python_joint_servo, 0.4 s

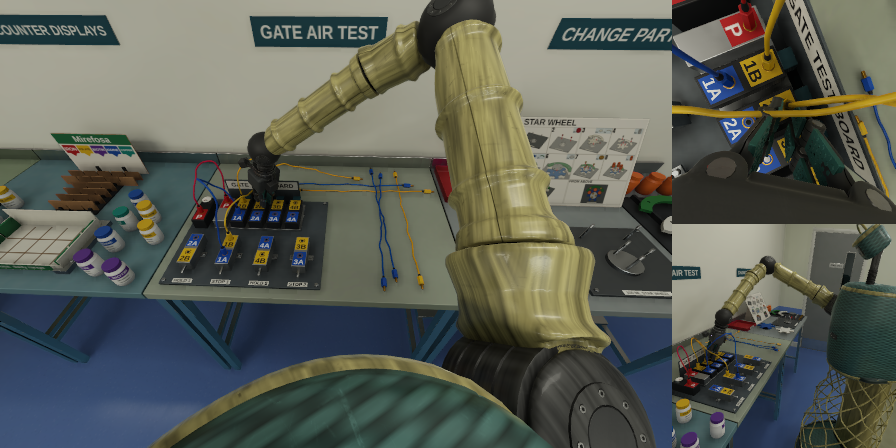R joints 120 31 37 101 -84 -38 45, 834 -174 81, 33 9 -94, 30 -96 1, 15. Torso joints 682. Base. Head -30 46. Camera 116 -41 672, 60 -35 -72, -50 -87 0
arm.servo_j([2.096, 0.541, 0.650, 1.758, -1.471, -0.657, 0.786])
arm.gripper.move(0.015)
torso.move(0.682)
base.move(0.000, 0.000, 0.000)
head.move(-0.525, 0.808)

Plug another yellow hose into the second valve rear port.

arm.servo_j([2.059, 0.534, 0.654, 1.734, -1.456, -0.662, 0.764])
arm.gripper.move(0.000)
torso.move(0.680)
head.move(-0.523, 0.807)
